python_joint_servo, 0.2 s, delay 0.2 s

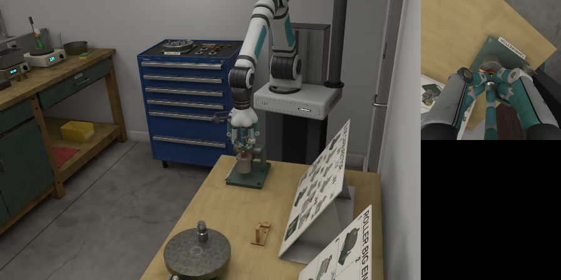R joints -5 18 111 0 52 -167, 545 41 155, 0 0 -100, -99 15 0, 20, tips 0 -18 146, 17 -5 146, 11 14 146, -11 14 146, -17 -5 146. Torso joints 675. Base. Camera 1642 635 831, -74 -49 -46, -53 85 -7
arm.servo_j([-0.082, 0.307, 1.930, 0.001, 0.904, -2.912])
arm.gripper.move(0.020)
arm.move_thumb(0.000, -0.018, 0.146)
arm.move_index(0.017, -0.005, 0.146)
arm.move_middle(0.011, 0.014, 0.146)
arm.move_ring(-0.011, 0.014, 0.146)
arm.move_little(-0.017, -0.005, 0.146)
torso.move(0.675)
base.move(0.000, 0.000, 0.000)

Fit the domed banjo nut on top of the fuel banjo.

arm.servo_j([-0.081, 0.310, 1.932, 0.002, 0.902, -2.913])
arm.gripper.move(0.005)
arm.move_thumb(0.000, -0.010, 0.142)
arm.move_index(0.008, -0.003, 0.140)
arm.move_middle(0.004, 0.005, 0.140)
arm.move_ring(-0.004, 0.004, 0.140)
arm.move_little(-0.008, -0.003, 0.141)
